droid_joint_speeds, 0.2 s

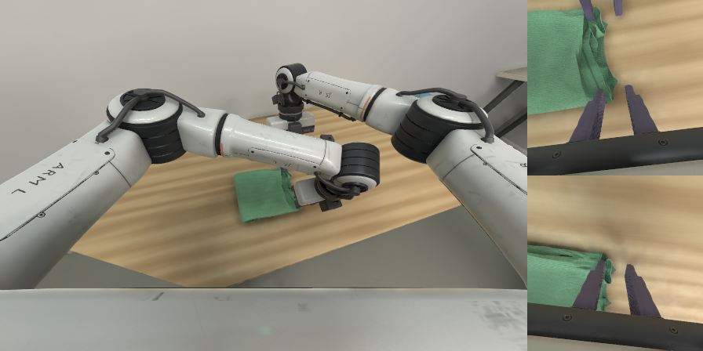R joints 82 7 -90 50 -87 99 -150, 514 -86 809, -28 -7 -96, 24 -97 0, 34. L joints 85 -12 -99 89 -109 89 117, 378 -120 810, 27 7 -96, 25 -97 0, 34. Torso joints 306. Base. Head 0 54. Camera 143 0 1265, 59 0 -81, 0 -100 0

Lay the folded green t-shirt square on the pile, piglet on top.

[0.01, 0.07, 0.00, 0.02, 0.00, 0.01, -0.05, 0.73, 0.00, -0.10, 0.01, -0.15, 0.01, 0.00, -0.06, 0.73, 0.000, 0.000, 0.000, 0.00, 0.00, 0.00]
